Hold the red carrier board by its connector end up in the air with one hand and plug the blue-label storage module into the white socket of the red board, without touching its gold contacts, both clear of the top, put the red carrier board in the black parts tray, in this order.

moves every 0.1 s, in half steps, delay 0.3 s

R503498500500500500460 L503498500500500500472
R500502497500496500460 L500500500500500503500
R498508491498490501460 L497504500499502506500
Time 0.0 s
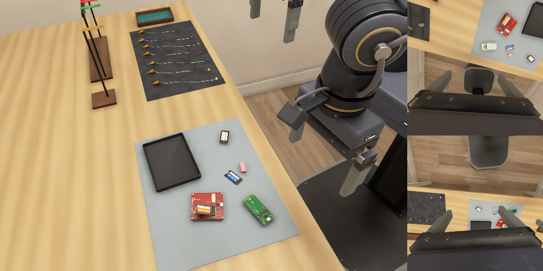C548 R529587400500600500545500411110e576505458 L539605324500600500455500589110e610514324

R493516482496482501460 L492510499498504507500
R490522475496472501460 L486514499497506513500
R486528470496466501461 L483516498496508517500
R485530469496464501500 L482516497496508517500
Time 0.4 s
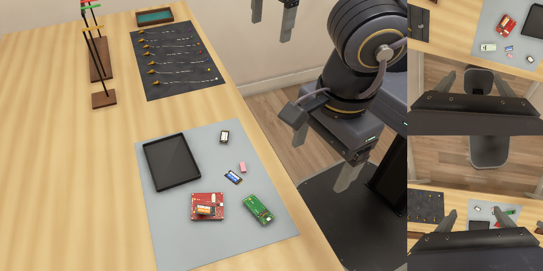C548 R528589399500600500550500413080e575505458 L538606324498600500455499590083e611513324

R485528469494464502500 L483516498496508517500
R487528469494464502500 L483516498496508517500
R487528469494464502500 L485514497496508517500
R486528470493464501500 L482516497497508518500
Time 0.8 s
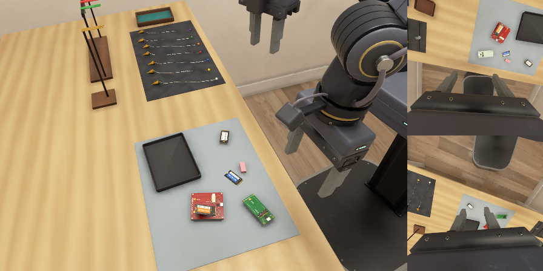C548 R525595393500600496570497429035e569507454 L534610323487599497461497592082e611513324

R486528470493464501500 L482516497497508518500
R486530467494464502500 L483516498496508517500
R486530467494466502500 L483514498496508517500
R486530467496464501500 L483516498496508517500
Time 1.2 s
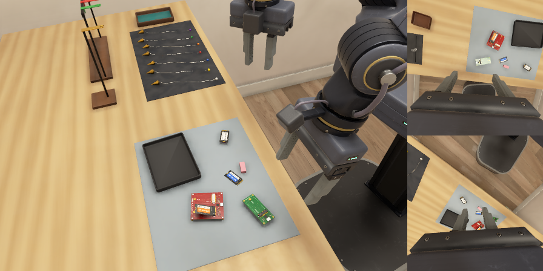C548 R522601386501600492587495451034e562510450 L530614323474596496467495594082e611514323

R486528470494464502500 L483516498496508517500
R486528470494464502500 L483516501496508517500
R487528469493464501500 L482514500496508517500
R486530467493464501500 L483514498497508518500
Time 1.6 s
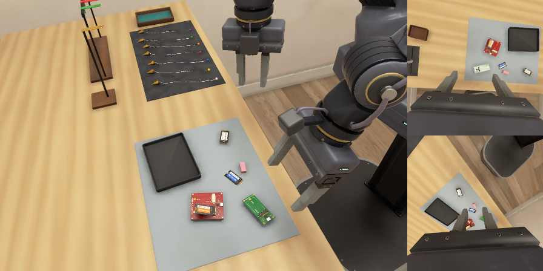C548 R518608379503599489597494476034e554515446 L526617322462592494473495596082e610514323

R486530470494464502500 L483514498497508518500
R487528469494464502500 L483516498496508517500
R486528467494464502500 L482516500496508517500
R485530469496464501500 L483514498496508517500
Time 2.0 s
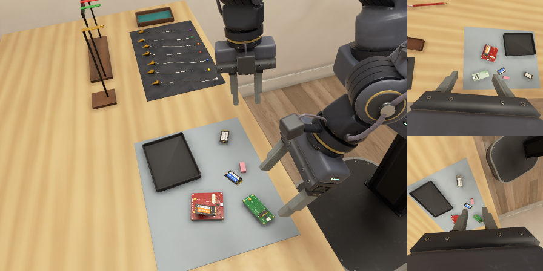C548 R515615372506599485600494502034e547521443 L522621322451587495480495598082e608515324

R487530469496464501500 L484514500496508517500
R489530470494464502500 L483514498496508517500
R487532469494464502500 L483514498496508517500
R486536470493466501500 L485514497496508517500
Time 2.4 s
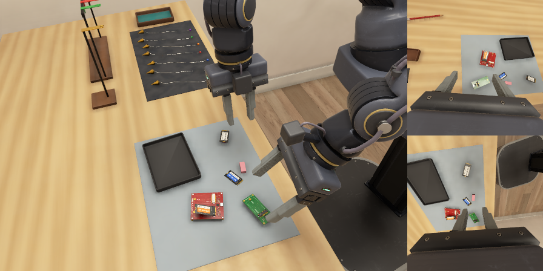C548 R511622364511598484594495533034e538531437 L517625322439579495487496599082e602517328

R486548470493466501500 L484514500497508518500
R487558472494464502500 L484514500496508517500
R491566476496470501500 L484514500497508515500
R493570482497480503500 L484512500497508515500
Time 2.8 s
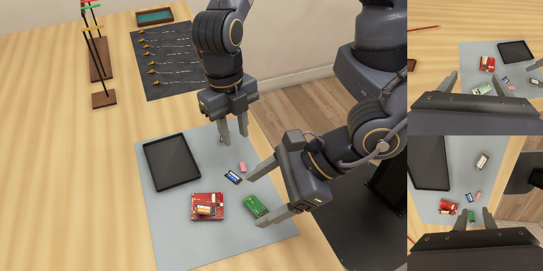C548 R508629358514597482584497554034e533538433 L514628321431572497493497600082e598520331

R497560490498490501500 L489510499497506513500
R500540497498496501500 L494504499496504508500
R503520500 L500502500
R503506500 L501500502
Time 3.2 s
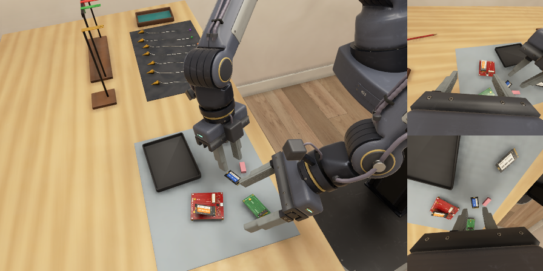C548 R506645353517597483572499569034e527552427 L509631321422563500500500600082e591525334

hold
hold
hold
hold
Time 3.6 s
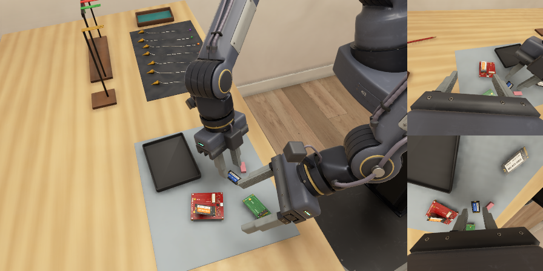C548 R506648353517597483572500570034e526554426 L509632321421562500500500600082e590526334

hold
hold
hold
L504498502
R503496500 L504498502501500502500
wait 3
R503504503500500500492
R503510503
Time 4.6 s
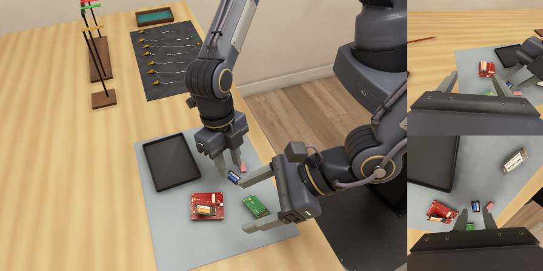C548 R506647353517597483572500570034e526554426 L509632321421561500500500600082e590526334

R501518504
R501522504
R503520503
R501512502e494516502
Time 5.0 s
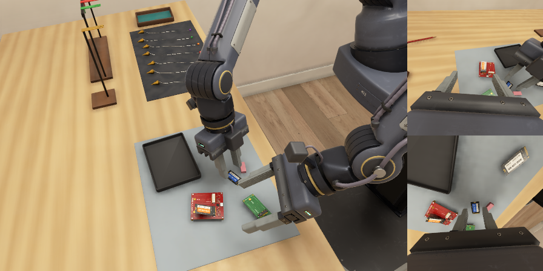C548 R506649354517597483572500570034e526554426 L509632321421561500500500600082e590526334

R501508502
R501504502
hold
R503500500
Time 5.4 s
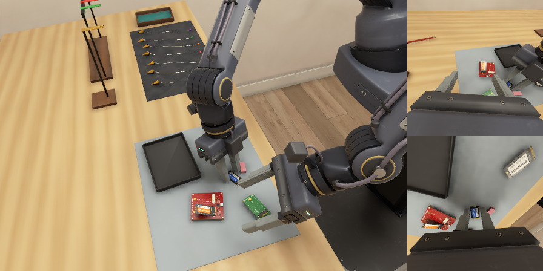C548 R506653354517597483572500570026e525557426 L509632321421561500500500600082e590526334

hold
hold
hold
hold
hold
hold
R503502500
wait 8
R503500500500500500493
hold
hold
hold
hold
hold
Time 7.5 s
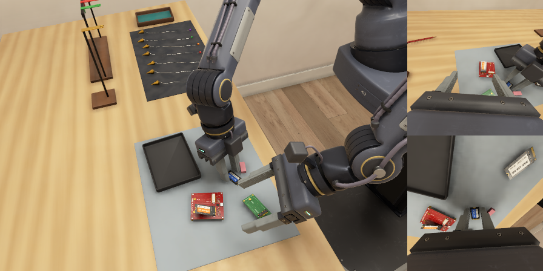C548 R506653354517597483572500570026e525557426 L509632321421561500500500600082e590526334

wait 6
R503490500500500500490
R501478502500500500490
R500458503500500500490
R496444508 L500498503
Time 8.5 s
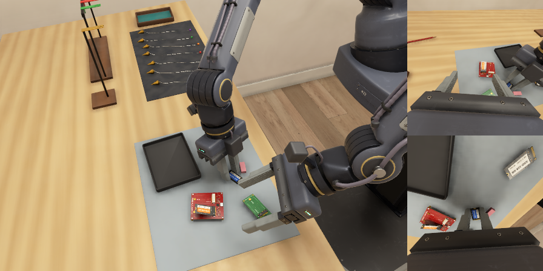C548 R506653354517597483572500570021e525557426 L509632321421561500500500600082e590526334

R491436518501502502500 L493504511
R484436528504504502500 L485512523
R476440543507506502500 L472524539
R469446554508506501500 L464536548
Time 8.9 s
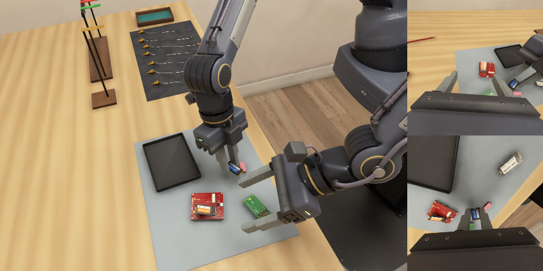C548 R505644355517597483572500570021e526553428 L509632321421561500500500600082e590526334

R469456557508508501500 L469544544
R472462554510508502500 L478544533e463544541
R479470541507506502500 L488536520
R488480526504502502500 L496524508
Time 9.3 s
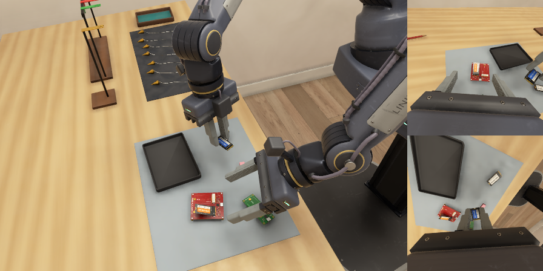C548 R499632365515598487575497566021e529545434 L502638330421561500500500600082e584531340

R496492511503502500500
L502502499
hold
hold
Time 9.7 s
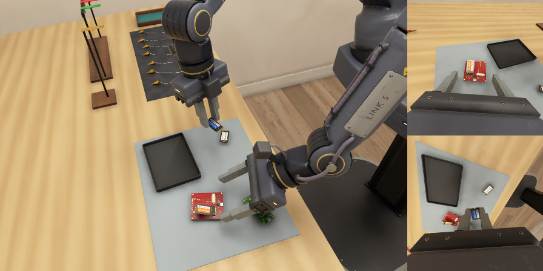C548 R495627373513599491577495563021e531541438 L500645333421561500500500600082e578538346

L503498500
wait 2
L500502500
L497506500
L494512502
L491516502
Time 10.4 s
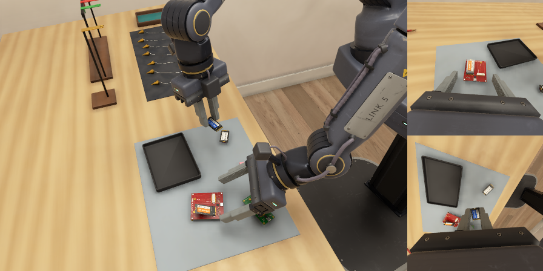C548 R495627373514599491577495563021e531541438 L500645333421561500500500600082e578539346

R501498502 L494518502
L497516500
L500510500
L502508499
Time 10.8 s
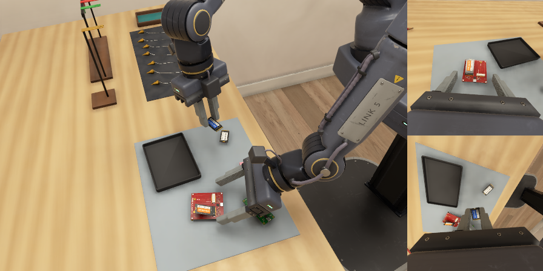C548 R495627373514599491577495563021e531541437 L498648334421561500500500600082e577541346

L502506499
hold
L503500500
L503498500500500500460
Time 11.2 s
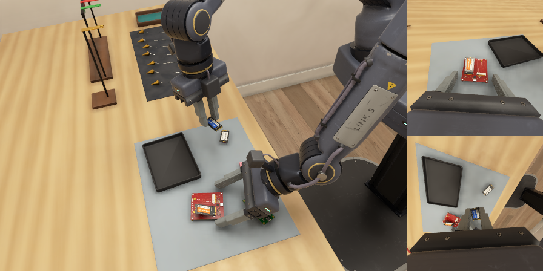C548 R495627373514599491577495563021e531541438 L497651334421561500500500600082e575544347

L503498500500500500460
L503498500500500500460
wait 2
L500498500500500500460
L500498500500500500490
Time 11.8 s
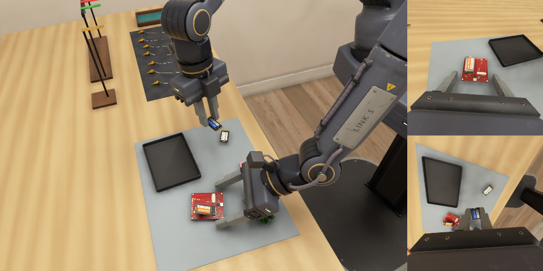C548 R495627373514599491577495563021e531541438 L498651334421561500500500600078e575544347

L502498499500500500490
L503498500500500500490
hold
hold
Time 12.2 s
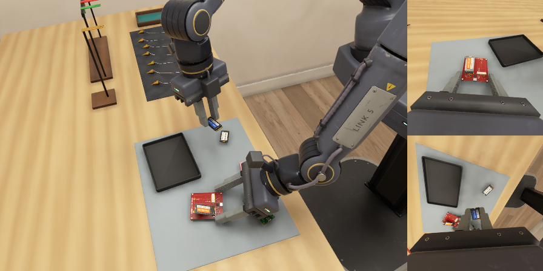C548 R495627373514599491577495563021e531541438 L497651334421562500500500600063e575544347

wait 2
R497498500500494500500 L502488499
R493498501500486500500 L503474500
R486498501500476500500 L506454511499502498500
R481500502500466500500 L509438524498506494500
R477500503501464502500 L513440547497514484500
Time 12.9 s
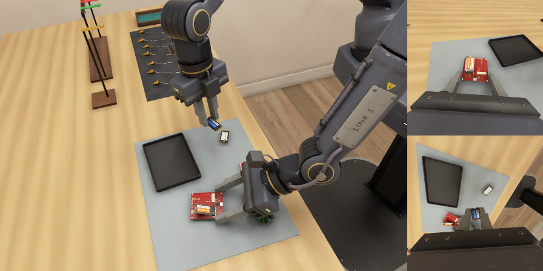C548 R495627373514599491576495564021e530542437 L497651334421562500500500600063e575544346

R477500503500462503500 L518452568497520477500
R480498501498462501500 L521462579497524474500
R487500500500464500500 L521468582496524473500
R506504495501474502500 L520470574497524474500
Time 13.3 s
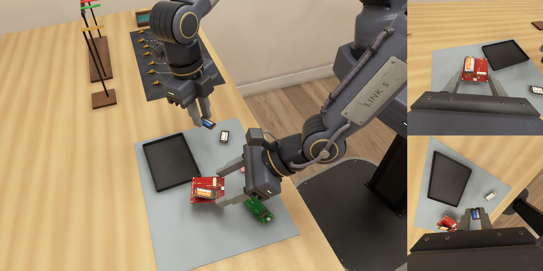C548 R490627374516599495557495582021e528547434 L499638341427568504507501600063e584530344

R525508490501484502500 L520472569497522477500
R531504490500492500500 L515478550499516483500
R525502492 L510486534498510488500
R516502494 L506494513
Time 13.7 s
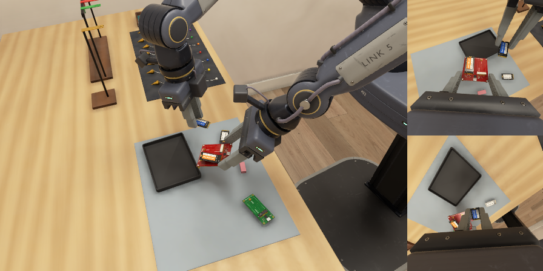C548 R488628373516599499538495593021e527549432 L503632358443581513524501597063e589527334

R512500495 L504498505
hold
hold
hold
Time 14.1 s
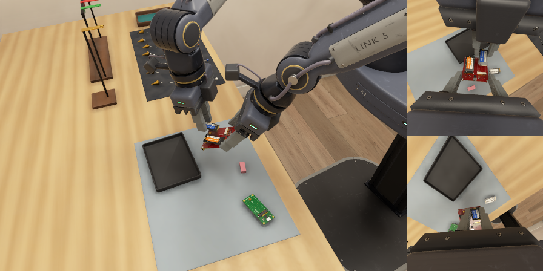C548 R492629372516599499535495593021e528548433 L505630363449585516531501595063e589528332

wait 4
R506500501
R507502499
R509502498500500503500
R512500498
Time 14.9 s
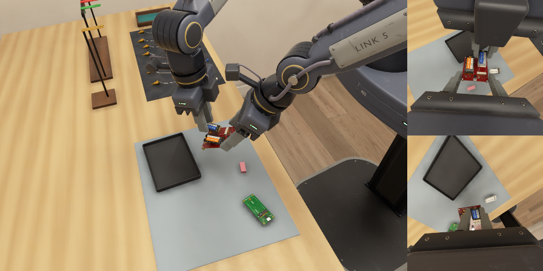C548 R493629371516599499535495593021e528547433 L505630364449585516531501595063e589528332

R510500500
R509500498
R509500498
R509498498
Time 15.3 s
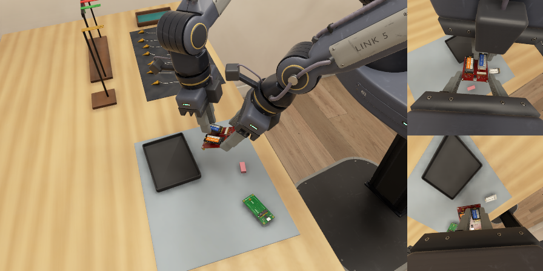C548 R495629371515599499535496593021e528547433 L505630364449585516531501595063e589528332

R509498498
hold
hold
hold
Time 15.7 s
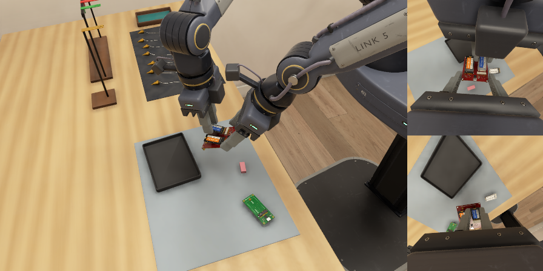C548 R496630371515599499536496593021e529546433 L505630364450585516531501595063e589528332

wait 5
R506498498
R506498495
R509498495
R512500495
R513498497
R515498496 L497498503501500502500
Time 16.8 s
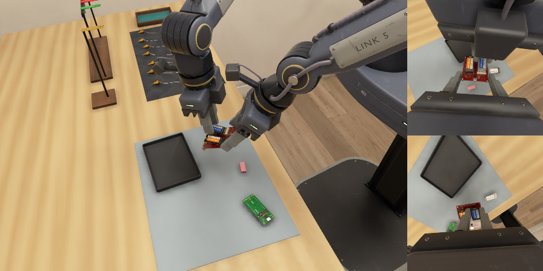C548 R496630371515599499536496593021e529546433 L505630363450585516531501595063e589528332

R515498496
R515498493 L497496503
R516498494
hold
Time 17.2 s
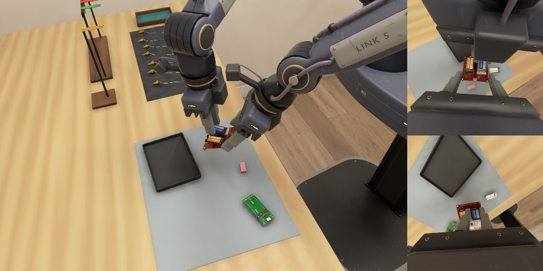C548 R497630370514599499536496593021e529545433 L505630363450585516531500595063e589528331

R513500494
R513500494
hold
hold
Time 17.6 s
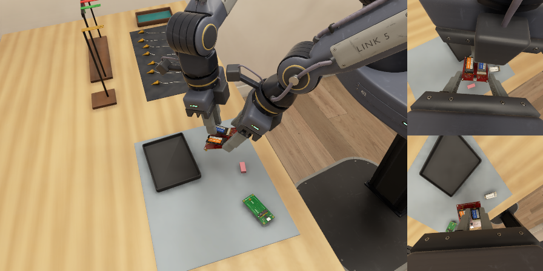C548 R498630370513599499536496593021e529545433 L506630363451586516531500595063e589528331

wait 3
R513500494498498494500
R516500494
R518500493498498494500
R518500493496498493500
hold
R515500493499500496500
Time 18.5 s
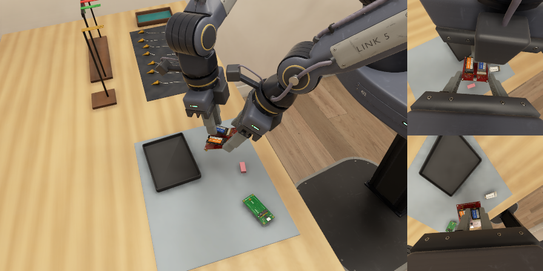C548 R498630370514599499536496593021e529545433 L506630363451586516531500595063e589528331

hold
hold
hold
hold
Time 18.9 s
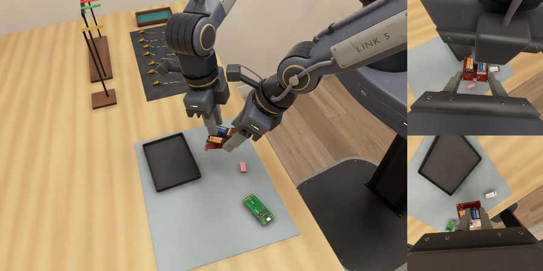C548 R498630370515599499535496593021e529545433 L506630363451586516531500595063e589528331

hold
R507498496
R504498499
R500500500499500496500
R497500500499500496510
R498500501499500498503
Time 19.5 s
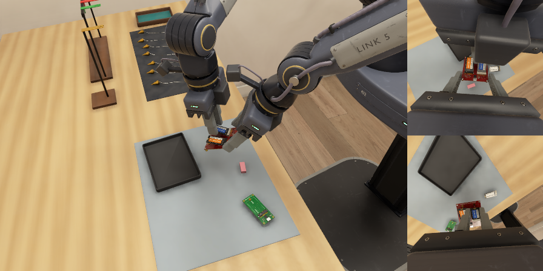C548 R498630370516599499535496593021e529546433 L506630363451586516531500595063e589528331

hold
hold
hold
hold
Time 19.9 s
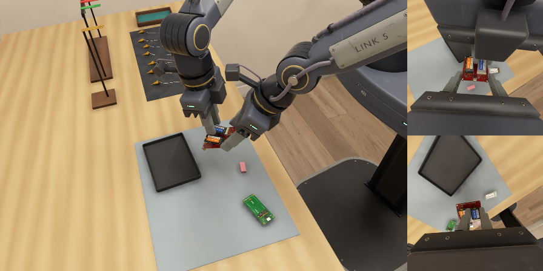C548 R497630370518598498535496594021e528547433 L505630364450585516531500595063e589528332

hold
hold
R500492500
R498484501500500500516
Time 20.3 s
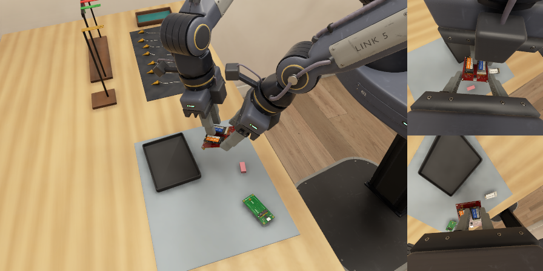C548 R497630370517598498535496594024e528546434 L505630364450585516531500595063e589528332

R495472507e499500506
R491466520 L502500499
R485470551 L493502501500494503500
R483476576 L481506502501488507500
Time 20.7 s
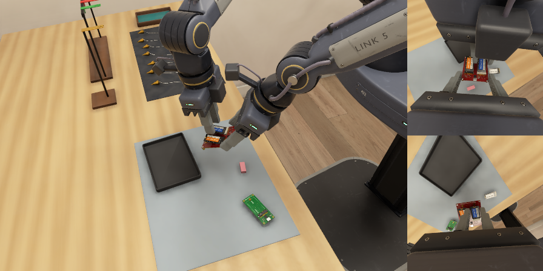C548 R497628371518598498535496594024e528546434 L505630364450585516531500595063e589528332

R481480593 L468512508500480513500
R483482592 L457514507500472516500
R481482591 L451514507498468517500
R480482592 L447514505500466518500
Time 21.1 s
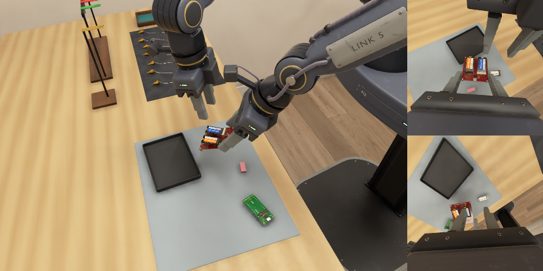C548 R493622380517598498535496594040e530543441 L503631364447584514527501596063e588528336

R482482588 L445514506498464520500
R484484578 L447514505498464520500
R492488556 L450514505498466520500
R497492534 L450516502499468521500
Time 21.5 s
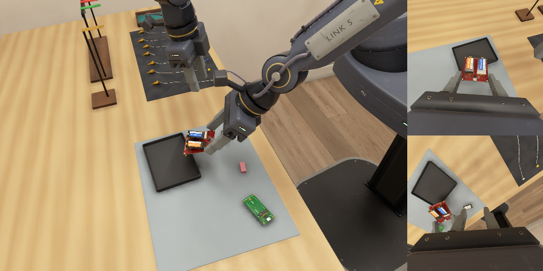C548 R489619400518598497535496594040e533539454 L492634365436577501504502600063e583532360

R500496513 L451524504500468518500
L455534506500470518500
R502498499 L475544505499482511500
L491548502499492506500
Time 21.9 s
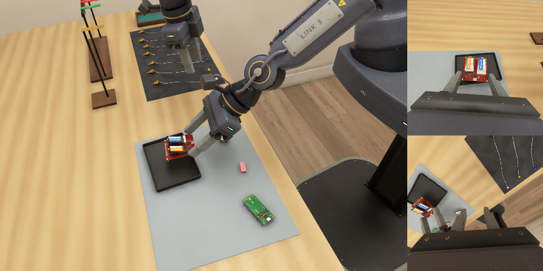C548 R486617413518598498535496594040e536537460 L479639366428566481476502597063e581552390

L502538499
L503522497
L503510500
R503498500 L502504499
